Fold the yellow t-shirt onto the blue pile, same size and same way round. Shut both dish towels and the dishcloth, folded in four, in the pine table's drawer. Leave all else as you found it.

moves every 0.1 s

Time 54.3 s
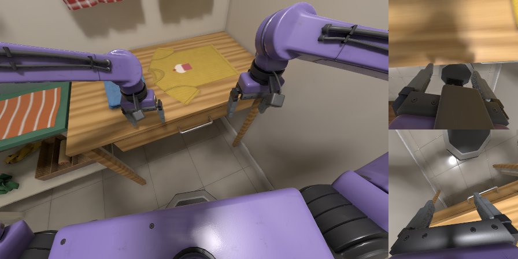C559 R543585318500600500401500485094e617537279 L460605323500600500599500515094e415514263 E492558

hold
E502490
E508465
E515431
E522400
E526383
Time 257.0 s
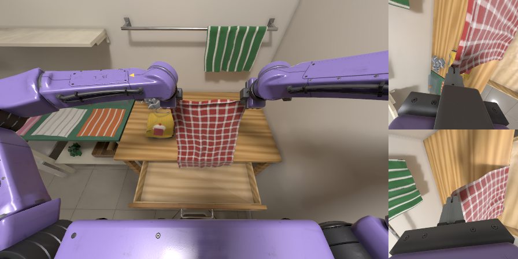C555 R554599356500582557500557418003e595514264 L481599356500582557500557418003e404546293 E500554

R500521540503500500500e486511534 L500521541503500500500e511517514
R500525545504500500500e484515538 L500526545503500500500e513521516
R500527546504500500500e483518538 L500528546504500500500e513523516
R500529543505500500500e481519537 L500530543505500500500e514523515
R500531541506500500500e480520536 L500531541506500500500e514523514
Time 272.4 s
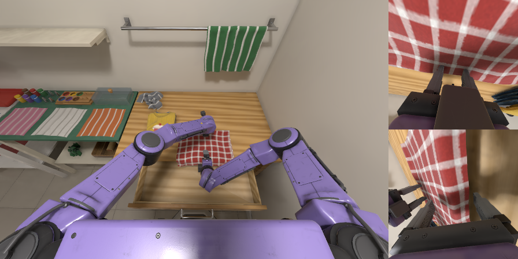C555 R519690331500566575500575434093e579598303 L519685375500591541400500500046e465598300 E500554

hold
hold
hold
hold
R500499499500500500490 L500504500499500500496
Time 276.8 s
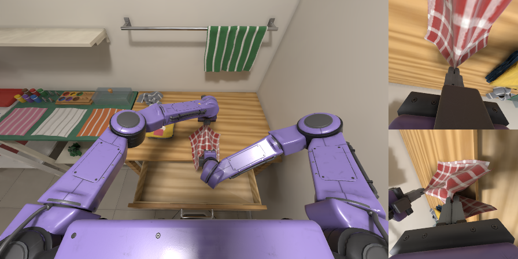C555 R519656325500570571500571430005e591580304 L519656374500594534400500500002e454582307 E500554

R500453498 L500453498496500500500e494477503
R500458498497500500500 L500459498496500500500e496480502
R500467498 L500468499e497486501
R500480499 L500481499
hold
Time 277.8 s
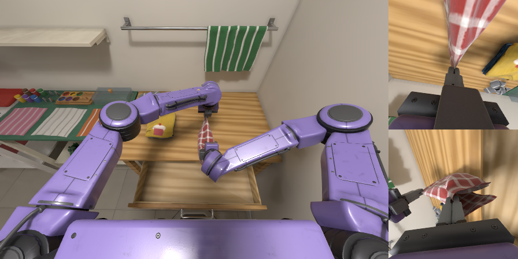C555 R519641324500573569500569427005e596570302 L519641373500595530400500500002e452574308 E500554

hold
hold
hold
hold
hold
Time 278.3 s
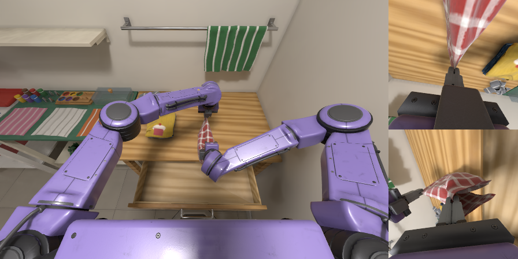C555 R519641324500573569500569427005e596570302 L519642373500595530400500500002e452574308 E500554

L500499500
hold
hold
hold
hold
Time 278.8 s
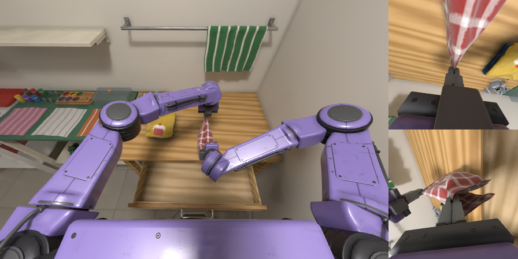C555 R519641324500573569500569427005e595570302 L519641374500595530400500500002e452574308 E500554

hold
hold
hold
hold
hold
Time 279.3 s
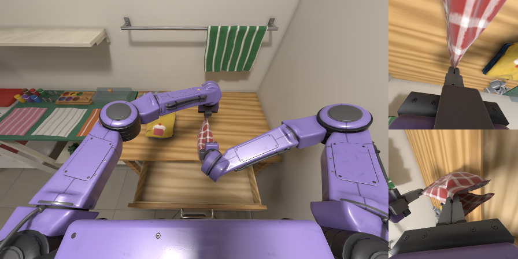C555 R519641324500573569500569427005e595570302 L519641374500595530400500500002e452574308 E500554

hold
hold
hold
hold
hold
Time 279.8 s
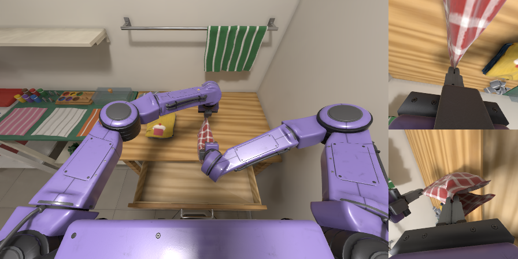C555 R519641324500573569500569427005e595570302 L519641374500595530400500500002e452574308 E500554

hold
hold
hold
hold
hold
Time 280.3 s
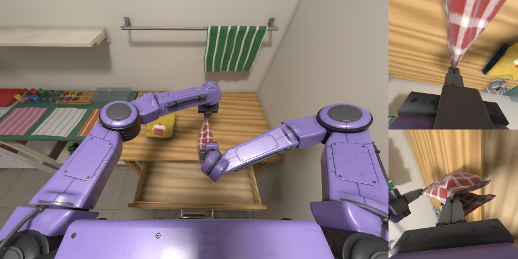C555 R519641324500573569500569427005e595570302 L519641374500595530400500500002e452574308 E500554

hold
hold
R498500499498498499500 L493500499499497500500
R496500499497495499500 L486501499499494500500
R493500499495491499500 L476501497498491500500
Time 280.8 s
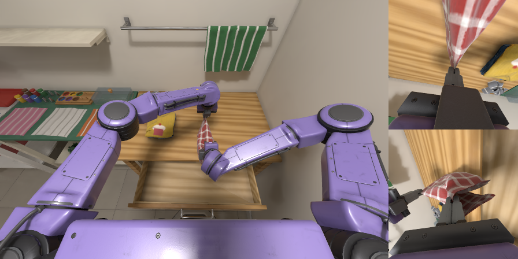C555 R518641324498574567503567426005e595570302 L517642373499596529400500496002e451573308 E500554

R491501499493488499500 L470501496498488500500
R490501498492485499500 L466501494497486500500
R490501498492484499500 L465501493497485500500e473495501
R491501497493484500500 L465501492497484500500
R491501498493485500500 L465501491497484500500
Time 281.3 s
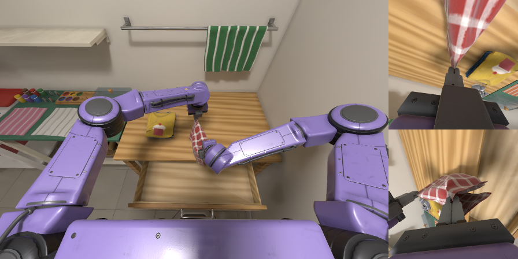C555 R515642323487581558519559422005e599568300 L503642371494597526403500477002e441570309 E500554

R491500498495484499500 L466501490497484499500
R491500498496484499500e508500495 L466501488496484499500
R492500497498483499500e510502494 L467501486496483498500
R492500496499483499500 L467500484496483498500
R493500496499483500500 L468500483496483498500e470495494
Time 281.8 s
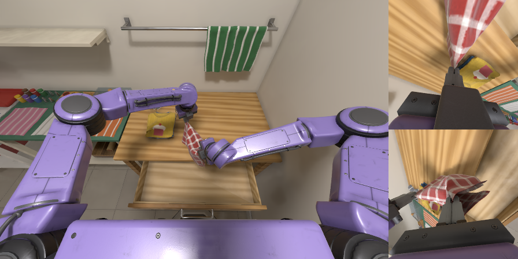C555 R511642322475583550538555426005e603568297 L490643366492598520411501455002e430567308 E500554

R493500495499484500500 L469500481496483498500
R493500495499484500500 L469500480496483498500
R493500495499484499500 L469500479497483498500
R493500495499483499500 L470500478496483498500
R493500495499483499500 L470501476496483498500
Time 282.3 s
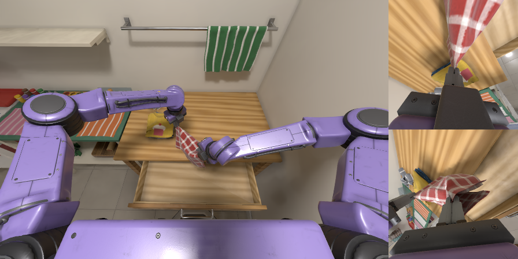C555 R508642320466584542554554436005e606567296 L477643357491599513424502435002e418564304 E500554

R493500495499483499500 L471500476496484498500e472495488
R493500496499483499500 L471500475496483498500e472496487
R492501495498483499500 L472500475496483498500
R491501495499483500500e501500499 L472500474497483498500
R489501495499483500500e499500501 L472501473497483498500
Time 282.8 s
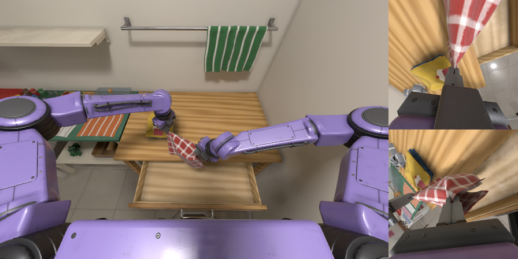C555 R505643319458585531569553450005e606565295 L466643347492599507441501419002e406561299 E500554

R487500496500483500500e496500503 L471501470498483498500
R484500496500483500500 L469501467498483498500
R482501496500483500500 L468501463499484497500
R480502495500483500500 L467501461499483497500
R479502495500484500500 L468502460498483497500e463503464
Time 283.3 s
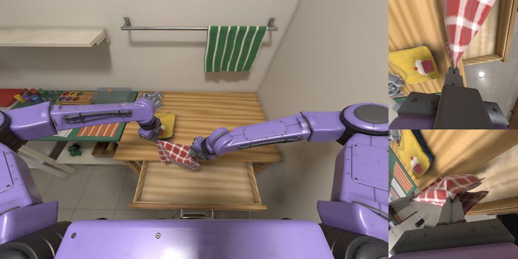C555 R498643317452585520579552467005e603565297 L453643333495600504462502408002e392560288 E500554

R479502495500484500500 L470502460498483498500e465507463
R480502496500483500500 L472503461498483498500
R481502496500483500500 L474503464498483498500
R483503496500483500500 L477504468499483498500
R486504497500483500500e490510506 L482504474499483498500
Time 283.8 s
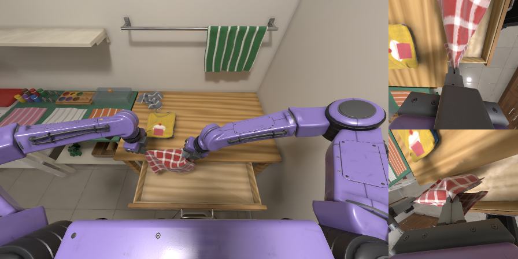C555 R490644315449585508584552487005e596565301 L442644319498600501485501401002e379563273 E500554

R490505497500484500500e492511505 L487506480499484498500
R494510498500487500500 L492509488499487498500
R498516500500491501500 L496516495499491499500
R500530503500495501500 L498530500
R500541505 L499542504e506512514
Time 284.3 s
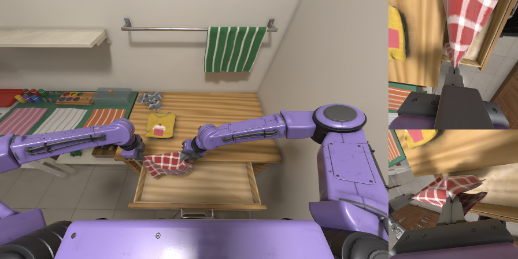C555 R488652315447585500585553499005e594571303 L439652315500600500499500400002e376566268 E500554

R500544505 L500544505500499500500e506513515
R501537504 L500537505
R501523503 L500522504
hold
L500503500
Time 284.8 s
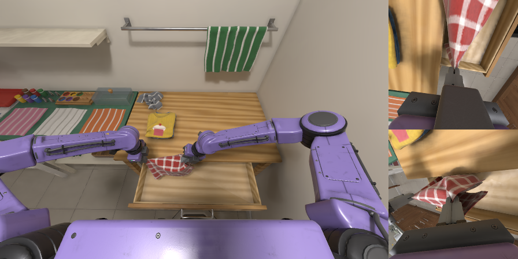C555 R488663316447585500585553500005e591578304 L439663316500600500500500400002e379570273 E500554

hold
hold
hold
hold
hold
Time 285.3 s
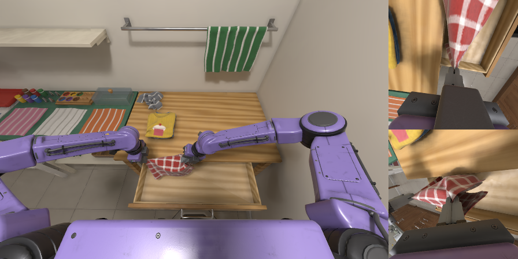C555 R488663316447585500585553500005e591578304 L439663316500600500500500400002e379570273 E500554

hold
hold
hold
hold
hold
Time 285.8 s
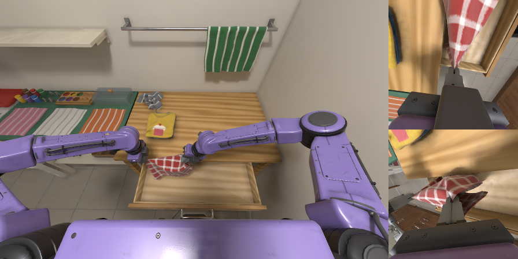C555 R488663316447585500585553500005e591578304 L439663316500600500500500400002e379570273 E500554

hold
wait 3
R500503507 L500503507
R500507515 L500507515
R500512522e495512501 L500512523
R501515526e494515501 L500515526
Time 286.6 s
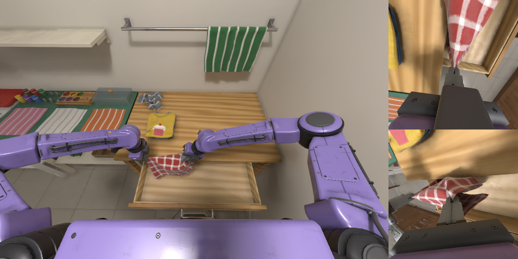C555 R488665320447585500585553500005e590580304 L439665320500600500500500400002e380570276 E500554

R501518523e493516501 L500517523
R501518518e493513501 L500517517
R500518508e495512500 L500517508
R500517500e495511500 L500517500
R500517490e498509499 L500518490
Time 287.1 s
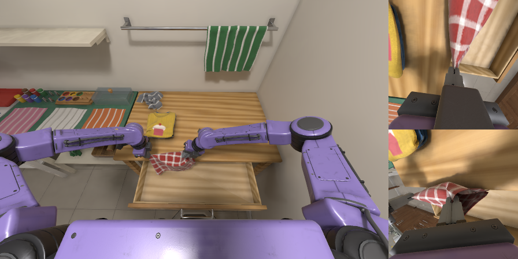C555 R488672326447585500585553500005e588585304 L439672326500600500500500400002e384572281 E500554

R501518483 L500518483
R501519478 L500519478
R501520476 L500519476
R500521474 L500521474
R500522473 L500522473
